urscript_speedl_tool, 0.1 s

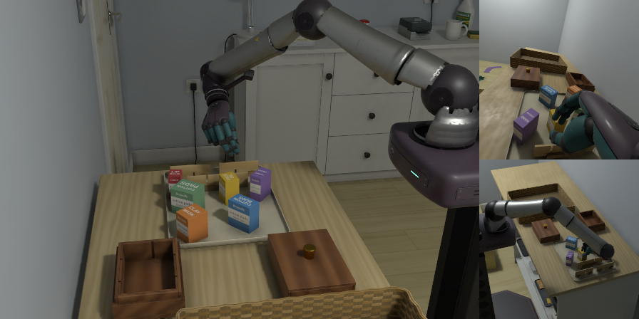R -11 607 1282, 37 87 -34, -27 -25 -93, 16, tips 15 31 124, 23 62 125, 6 63 125, -10 40 66, -22 39 60. Base. Camera 725, 0 45 90, 100 0 0

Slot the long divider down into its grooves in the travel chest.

speedl(in_tool([-0.094, 0.017, -0.012, 0.67, -0.30, -0.62]), a=5)
rq_move(212)
set_thumb([0.000, 0.000, 0.000])
set_index([0.000, 0.000, 0.000])
set_middle([0.000, 0.000, 0.000])
set_ring([0.000, 0.000, 0.000])
set_little([0.000, 0.000, 0.000])
set_base([0.000, 0.000, 0.00])
